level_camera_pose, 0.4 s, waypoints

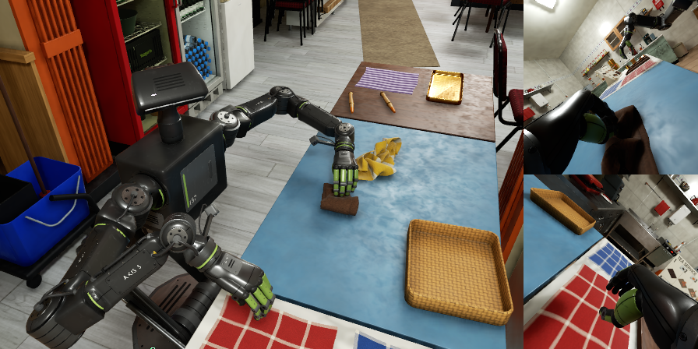R -38 725 569, 16 99 -5, 94 -17 -30, 34, tips 15 22 124, 21 71 125, 4 71 125, -12 72 121, -27 74 109. L 219 821 1057, -8 80 -59, 12 60 79, 1, tips 14 -38 125, 21 -53 125, 4 -53 125, -13 -48 122, -28 -50 109. Base. Camera 1661, -1 58 82, 100 3 0
R491681392516599495594483470034t500500500i500500500m500500500r500500500l500500500 L555705514492580441512560579001t500500500i500500500m500500500r500500500l500500500 B500500500

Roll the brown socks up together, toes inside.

L555706514491579439511561578000t501499499i500501500m500501500
